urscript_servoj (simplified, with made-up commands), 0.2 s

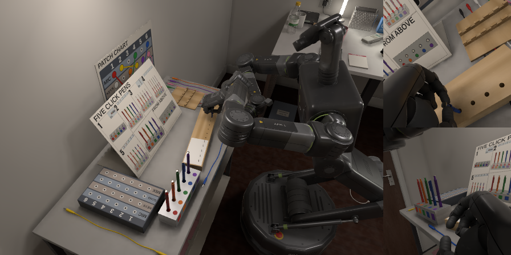R joints 79 34 -98 134 -23 -45 137, 375 110 855, 3 89 -45, 86 20 47, 4, tips 17 33 106, 18 61 108, 6 43 74, -10 40 66, -21 39 60. L joints 114 12 -98 109 61 -83 95, 484 -57 837, 0 0 -100, -99 10 0, 0, tips 17 -36 105, 20 -55 107, 6 -44 67, -9 -40 60, -21 -40 55. Torso joints 148. Base. Camera 442 915 1695, 10 -71 -70, -99 -14 0
right: servoj([1.3859, 0.5913, -1.7138, 2.3446, -0.4099, -0.7901, 2.3940])
right: rq_move(244)
right: set_thumb([0.017, 0.033, 0.106])
right: set_index([0.018, 0.061, 0.108])
right: set_middle([0.006, 0.043, 0.074])
right: set_ring([-0.010, 0.040, 0.066])
right: set_little([-0.021, 0.039, 0.060])
left: servoj([1.9897, 0.2016, -1.7045, 1.9036, 1.0709, -1.4528, 1.6634])
left: rq_move(255)
left: set_thumb([0.017, -0.036, 0.105])
left: set_index([0.020, -0.055, 0.107])
left: set_middle([0.006, -0.044, 0.067])
left: set_ring([-0.009, -0.040, 0.060])
left: set_little([-0.021, -0.040, 0.055])
set_torso([0.148])
set_base([0.000, 0.000, 0.0000])

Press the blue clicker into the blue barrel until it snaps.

right: servoj([1.3866, 0.5909, -1.7138, 2.3447, -0.4088, -0.7905, 2.3937])
right: set_thumb([0.018, 0.033, 0.107])
right: set_middle([0.006, 0.044, 0.074])
left: servoj([2.0151, 0.2749, -1.6830, 1.9188, 1.1012, -1.4120, 1.5661])
left: set_thumb([0.018, -0.039, 0.104])
left: set_index([0.020, -0.051, 0.106])
left: set_middle([0.006, -0.044, 0.065])
left: set_ring([-0.009, -0.040, 0.059])
left: set_little([-0.021, -0.040, 0.053])
set_base([0.000, 0.000, -0.0004])
